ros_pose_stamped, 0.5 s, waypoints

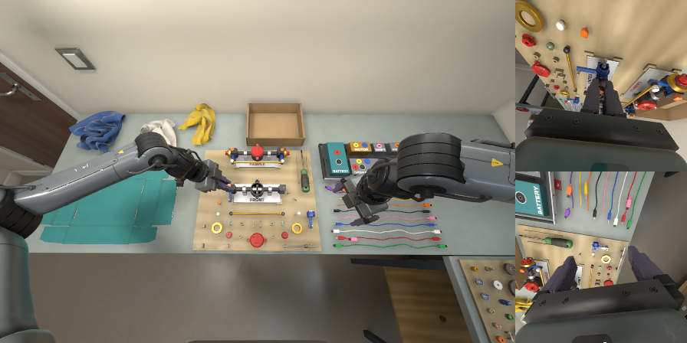R 354 -262 223, 0 0 -100, -94 -33 0, 94. L 456 115 114, -1 -50 -87, 100 -1 0, 12. Base. Head 0 66. Camera 219 0 769, 41 0 -91, 0 -100 0
right_pose: {position: {x: 0.3540, y: -0.2615, z: 0.2226}, orientation: {x: 0.816, y: -0.578, z: -0.001, w: 0.002}}
right_gripper: {position: 0.0940}
left_pose: {position: {x: 0.4565, y: 0.1155, z: 0.1139}, orientation: {x: 0.686, y: 0.682, z: -0.182, w: 0.180}}
left_gripper: {position: 0.0124}
base: {forward: 0.0000, left: 0.0000, turn_left: 0.000}
head: {pan: -0.002, tilt: 1.152}

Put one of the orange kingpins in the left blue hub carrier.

right_pose: {position: {x: 0.3547, y: -0.2612, z: 0.2217}, orientation: {x: 0.815, y: -0.579, z: -0.003, w: -0.002}}
left_pose: {position: {x: 0.4565, y: 0.1155, z: 0.0999}, orientation: {x: 0.685, y: 0.681, z: -0.184, w: 0.181}}
left_gripper: {position: 0.0002}
base: {forward: -0.0001, left: 0.0005, turn_left: -0.001}
